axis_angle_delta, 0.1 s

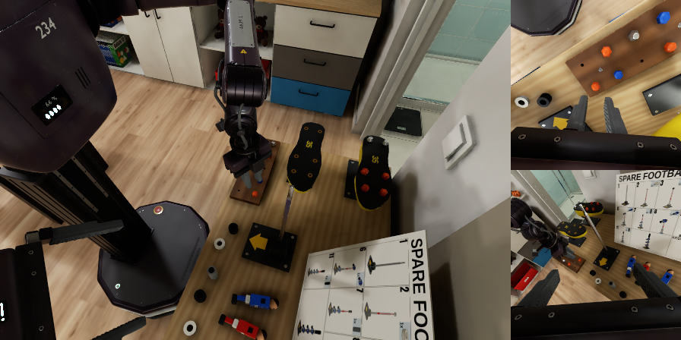R 370 -241 334, 53 63 -56, 56 -76 -32, 110. L 447 94 89, 13 -4 -99, 61 79 5, 24. Base. Camera 551 -282 669, -15 57 -81, 97 25 0

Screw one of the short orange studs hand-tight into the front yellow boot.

right position: 0.0 0.0 0.0
left position: 0.5 -0.1 -2.6; rotation: 0.00 0.27 0.96 22.3
base: 0.0 0.0 0.0
